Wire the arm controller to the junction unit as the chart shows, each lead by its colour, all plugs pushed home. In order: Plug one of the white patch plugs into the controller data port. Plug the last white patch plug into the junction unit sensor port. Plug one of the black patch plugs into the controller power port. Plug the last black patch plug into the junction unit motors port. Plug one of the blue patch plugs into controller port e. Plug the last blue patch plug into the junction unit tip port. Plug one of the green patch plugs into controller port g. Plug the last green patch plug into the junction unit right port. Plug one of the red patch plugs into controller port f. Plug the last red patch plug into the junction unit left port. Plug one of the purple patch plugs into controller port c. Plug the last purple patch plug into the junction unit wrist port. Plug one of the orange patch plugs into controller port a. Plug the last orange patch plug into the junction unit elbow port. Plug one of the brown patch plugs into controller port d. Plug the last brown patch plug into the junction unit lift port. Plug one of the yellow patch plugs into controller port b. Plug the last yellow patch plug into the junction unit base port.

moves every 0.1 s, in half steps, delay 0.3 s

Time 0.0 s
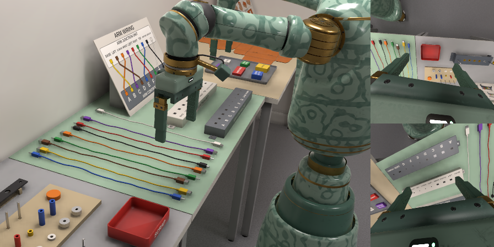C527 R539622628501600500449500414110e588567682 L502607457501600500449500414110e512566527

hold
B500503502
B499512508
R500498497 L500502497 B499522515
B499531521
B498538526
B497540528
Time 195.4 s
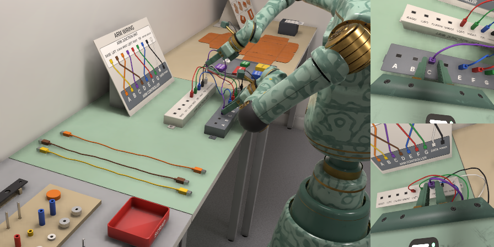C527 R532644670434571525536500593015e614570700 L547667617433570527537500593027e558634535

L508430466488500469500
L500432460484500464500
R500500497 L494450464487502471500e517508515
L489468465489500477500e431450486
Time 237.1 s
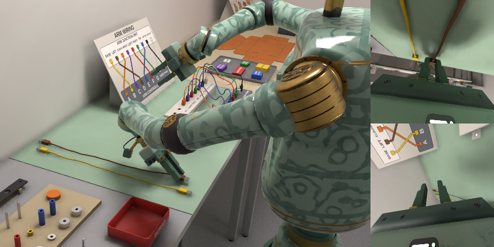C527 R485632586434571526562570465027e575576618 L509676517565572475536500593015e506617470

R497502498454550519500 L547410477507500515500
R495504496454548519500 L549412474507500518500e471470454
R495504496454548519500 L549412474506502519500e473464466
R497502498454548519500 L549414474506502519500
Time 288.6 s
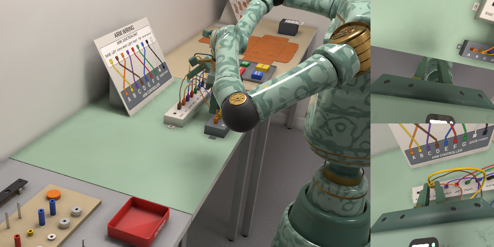C527 R511643623435571525536500593015e582572661 L530640550497600502537499593027e541605479

R479564487
R486566499
R494552505
R500532503e499516492
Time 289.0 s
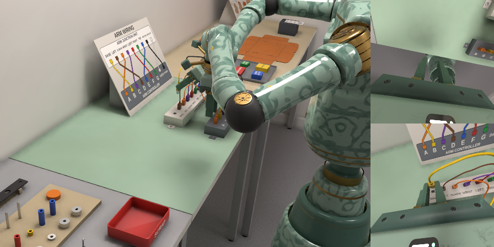C527 R504650613435571526537500593015e578578652 L528639546501600501537499593027e541604477

R503516502
hold
hold
hold
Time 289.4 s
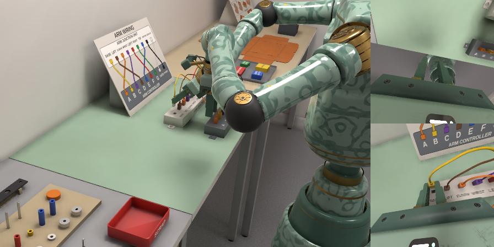C527 R502662612434571525536501593015e577586648 L528639546501600500537499593027e541604477

R500500500
R502504497502500501500
R505508494
R505508494
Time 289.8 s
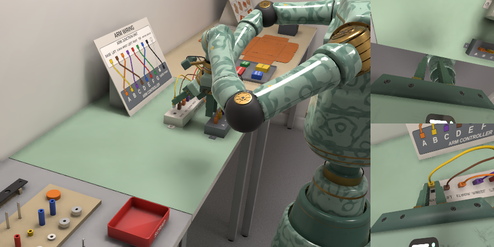C527 R502662613434571525536501593015e577586648 L528639546501600500537499593027e541604477

R504506495
R505508494501500498500
R505508494
R502508497
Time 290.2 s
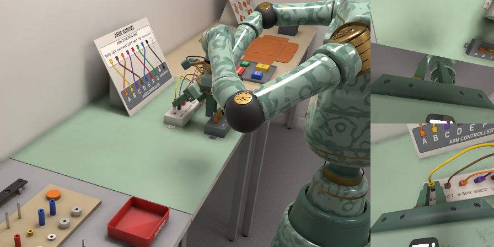C527 R502664612434571526536500593015e577587647 L528639546501600500537499593027e541604477

R501510498
R502510501
R502510501
R502510501
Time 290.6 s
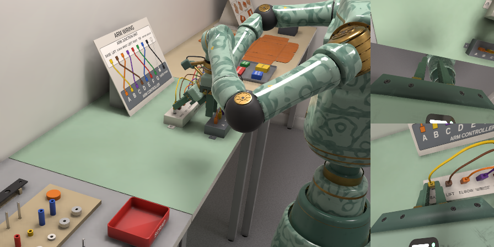C527 R503666611435571526536499593015e577588646 L528639546501600500537499593027e541604477

R500512500
R500514500
R500514500
R500516503
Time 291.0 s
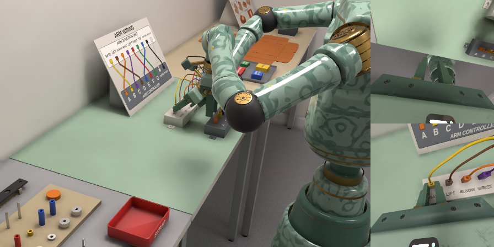C527 R503668611434571526536500593015e577590645 L528639546501600500537499593027e541604477

R500518503 L500500500
R500516500
R500500500
hold
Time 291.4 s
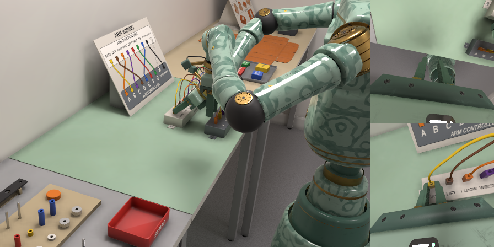C527 R503670610434570526536500593015e577592644 L528639546501600500537499593027e541604477

hold
hold
hold
hold
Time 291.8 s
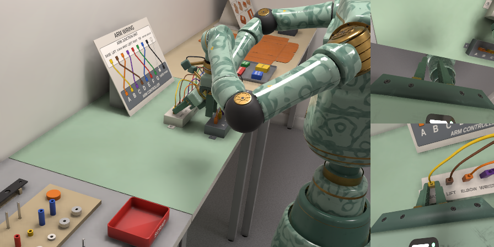C527 R503670610435571526536499593015e577592644 L528639546501600500537499593027e541604477

R500500500500500500515
R500500500500500500512
hold
hold
hold
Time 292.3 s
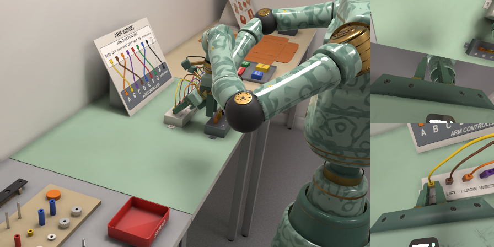C527 R503670611434571526536499593023e577592644 L528639546501600500537499593027e541604477

R503496500
R507490498 L500500500500500500540
R512478497 L500500500500500500540
R521462498498500496500 L502498501500500500540
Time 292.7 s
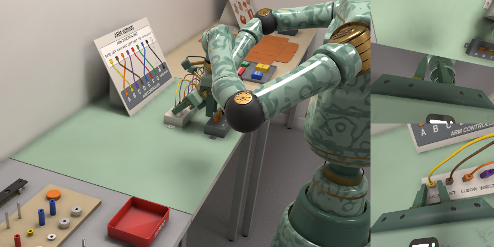C527 R503670610434571526536499593027e577592644 L528639546501600500537499593027e541604477

R526446502494500488500 L502498501500500500540
R529432511491500479503 L500500500500500500535
R531424525490500470500 L501500498
R537424537488500469511
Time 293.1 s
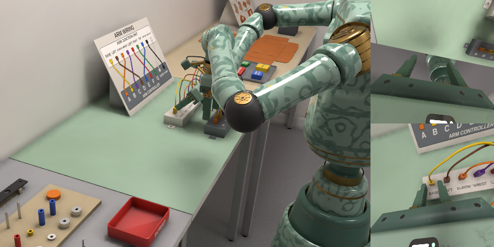C527 R507664610436573525536500593027e577588647 L528639546501600500537499593090e541604477

R546434549489500475500
R553444559493500482517
R563454566
R570460571498500496516
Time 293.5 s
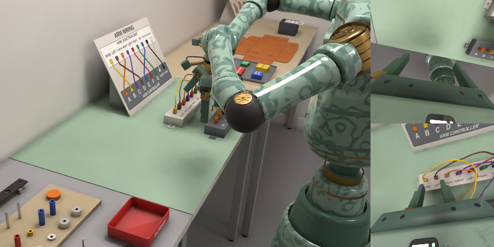C527 R514648616452586518536500593039e580574658 L528639546501600500537499593110e541604477

R570462574e569464568
R570464574501502498517
R571464572
R570466571501500498514
